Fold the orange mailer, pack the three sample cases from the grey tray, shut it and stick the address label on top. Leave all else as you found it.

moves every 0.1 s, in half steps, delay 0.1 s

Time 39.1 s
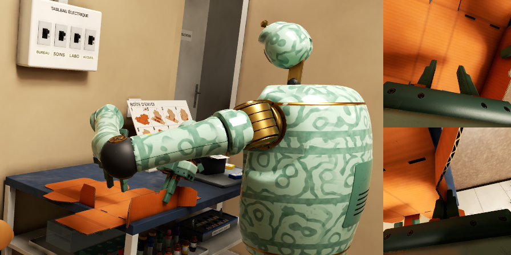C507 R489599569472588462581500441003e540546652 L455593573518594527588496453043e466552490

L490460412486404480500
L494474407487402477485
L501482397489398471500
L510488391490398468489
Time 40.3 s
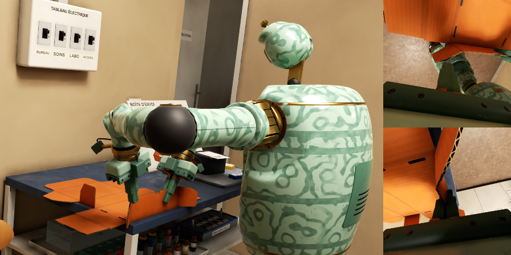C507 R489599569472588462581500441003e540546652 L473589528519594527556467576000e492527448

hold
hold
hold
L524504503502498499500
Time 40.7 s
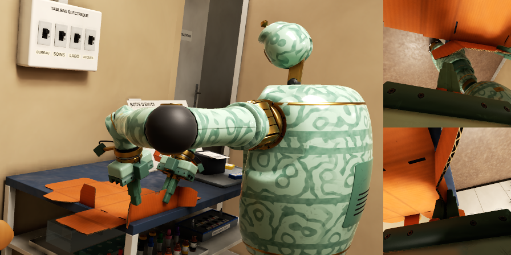C507 R489599569472588462581500441003e540546652 L474590528520594527556467576000e493527447

L543514506502496499500
L531540503
L500562500
R500506500 L472550495502500499500
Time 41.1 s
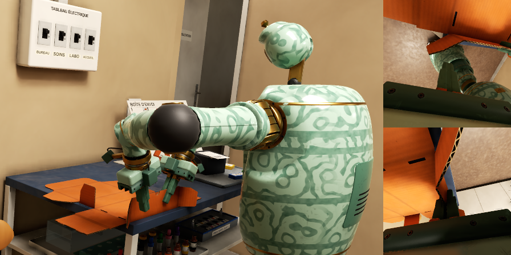C507 R489599569472588462581500441003e540546652 L479595529520594528554466577000e494527447

L457522494503500498500
L443504498503500498500
L434500507503500498500
L431500523
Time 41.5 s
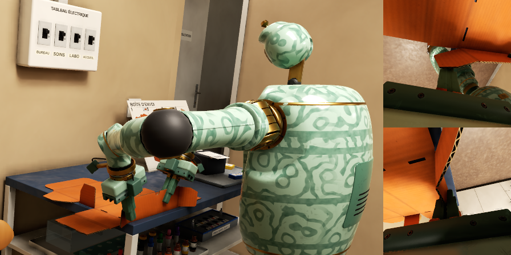C507 R489599569472588462581500441003e540546652 L469600528521593530554463576000e491530449

L440500539
L461500556
L483500567
L507500570e465522544
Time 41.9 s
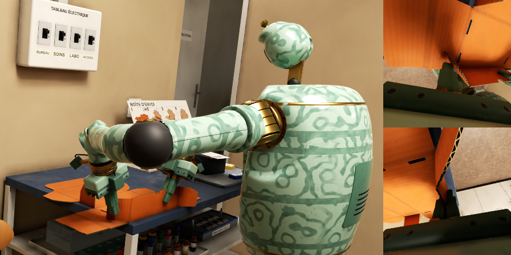C507 R489599569472588462581500441003e540546652 L459600537522593530553463576000e483537456

L524500566
L540498550
L552500532
L550498516
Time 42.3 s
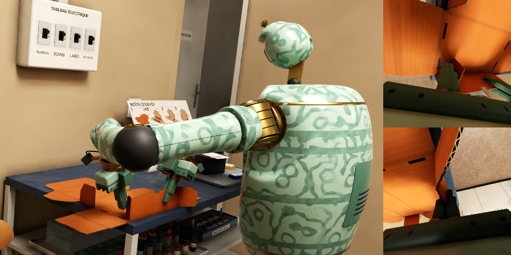C507 R489599569472588462581500441003e540546652 L465600549522593530554463576000e477541464

L542500505
L528500498
L518500497
hold
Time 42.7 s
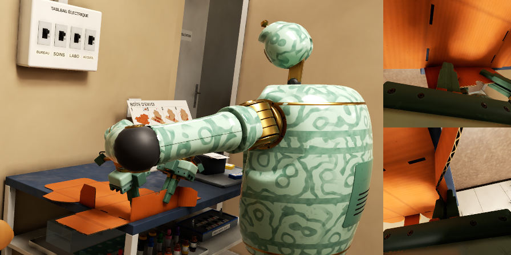C507 R489599568473588462581500442003e540546652 L472600550521593530554463576000e477541463

L502496499
L477480499493500505500
L450458498491500508510
L432434493498500508506
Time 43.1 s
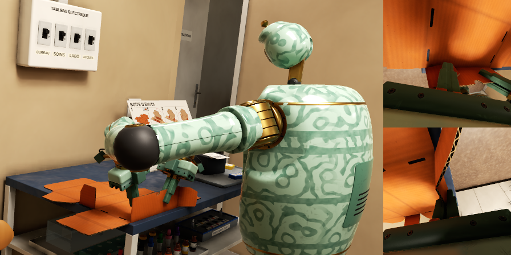C507 R489599568473588462581500442003e540546652 L469597550519594528554466577000e477540464

L428424491507500510524
L409442512492500520500
L389472540473498531509
L388490560466496528500
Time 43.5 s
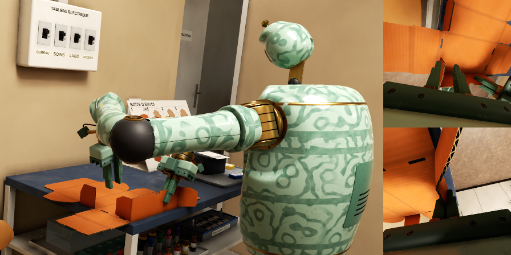C507 R489599568472588462581500441003e540546652 L452585551509597524557475578029e474537467

L408498561468496520500
L433500554476498512500
L453502545482500505500
L475502527
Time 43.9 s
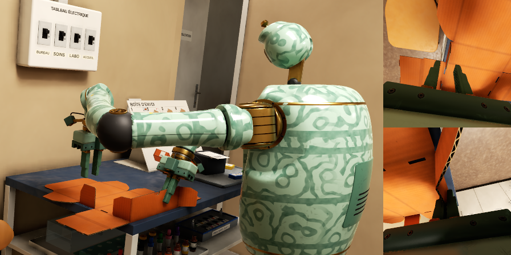C507 R489599568473588462581500441003e540546651 L435584562498600505558497582029e463538490

hold
hold
hold
hold
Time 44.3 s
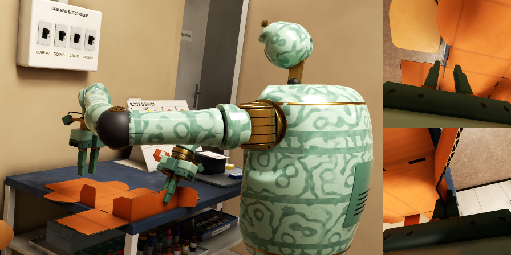C507 R489599568473588462581500441003e540546651 L433584565497600502558500582029e462537497

hold
L500524500500500500497
L498550501500498500493
L499562503
L501556502500500500478
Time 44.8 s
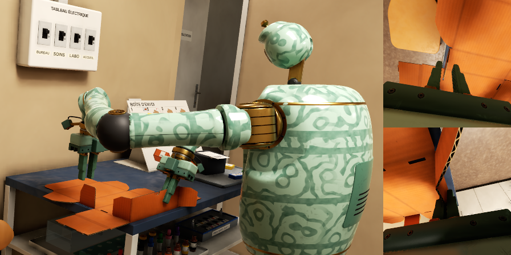C507 R489599568473588462581500441003e540546651 L433589565497600502557500582022e462540497

L501536502
hold
hold
hold
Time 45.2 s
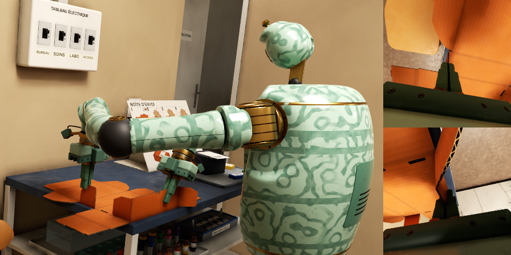C507 R489599568472588462581500441003e540546651 L433595566497600502557500582002e462543497

hold
L499518496
L508514490
L517506483
L530500477
L539496473500502500500
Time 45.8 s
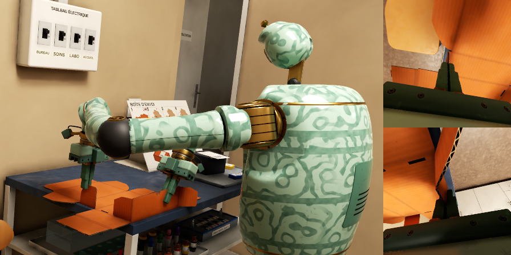C507 R490599568474588461582499442003e540546651 L434595565496600502557500582002e463542495

L548496471502504499500
L550504470502504499500
L550514470503504501500
L550522470505504504500
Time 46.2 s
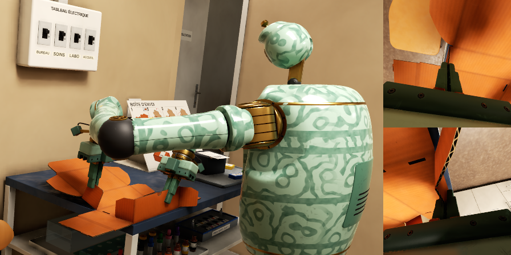C507 R491599568475588460582498443003e540546651 L440592560490599505555501583003e465541486

L545532474510506510500
L540538477515506519500
L532542483520506525500
R489506505501506502500 L525544487521506530500
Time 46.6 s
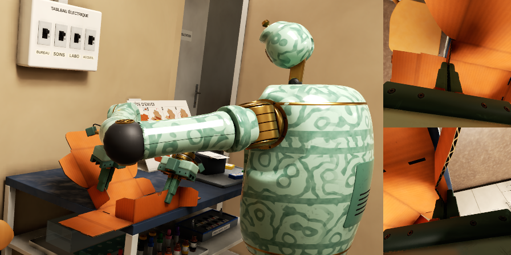C507 R491599568475588461582499443003e540546651 L447592555476596515555501583002e470541474

L515542494519506528500
R492506506500504500525 L509538499517504525500
L503530501511502512500
R495504503501502502500
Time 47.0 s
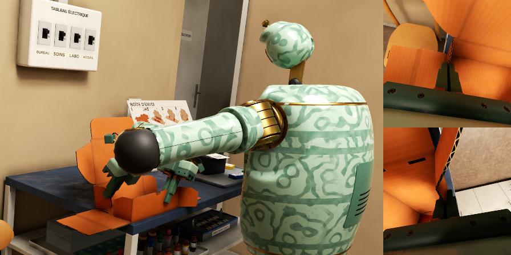C507 R490599568474588461581499442011e540546652 L451595553454584530557501582002e477543464

R496500501 L500518500
R498494501500500500504
R503462505
R508428512500500500505
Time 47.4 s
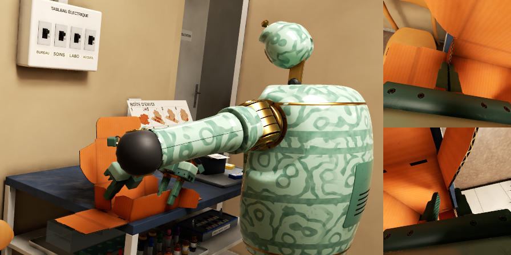C507 R490599569473588462581500441032e540546652 L451596553453582533557500582002e478543463

R510422525498500501500
R512438545495500503500
R512460577485498510500
R514480605474496518503 L500516500495500496500
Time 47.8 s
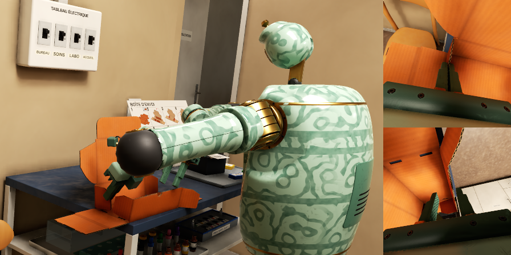C507 R492585574471587461581500441037e543538658 L451596553453582533557500582002e478543463

R514494622464496522500
R511500624459498526500
R498516628459500528500
R485532625461500527500
